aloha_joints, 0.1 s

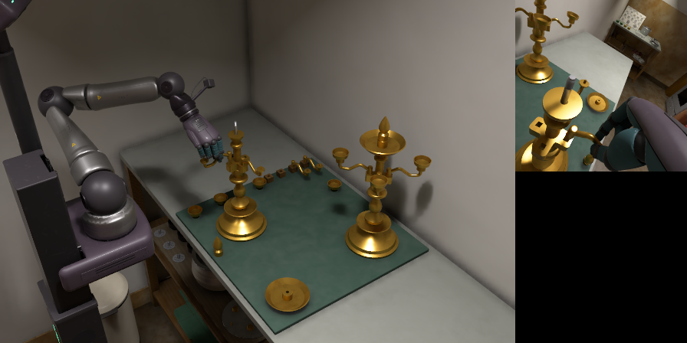R joints -90 71 -116 121 38 67 53, 395 6 309, 19 -1 -98, 9 -100 3, 0, tips 15 38 125, 16 58 125, 7 45 65, -10 42 58, -22 41 53. Torso joints 773. Base. Camera -218 -1239 1258, 42 69 -59, 85 -53 -3
[-1.571, 1.243, -2.022, 2.114, 0.661, 1.174, 0.918, 0.00, 0.015, 0.038, 0.125, 0.016, 0.058, 0.125, 0.007, 0.045, 0.065, -0.010, 0.042, 0.058, -0.022, 0.041, 0.053, 0.773, 0.000, 0.000, 0.000]

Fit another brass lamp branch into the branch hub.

[-1.565, 1.254, -2.010, 2.120, 0.678, 1.167, 0.916, 0.00, 0.016, 0.045, 0.122, 0.017, 0.052, 0.123, 0.006, 0.045, 0.065, -0.011, 0.042, 0.058, -0.021, 0.040, 0.053, 0.773, 0.000, 0.000, 0.000]
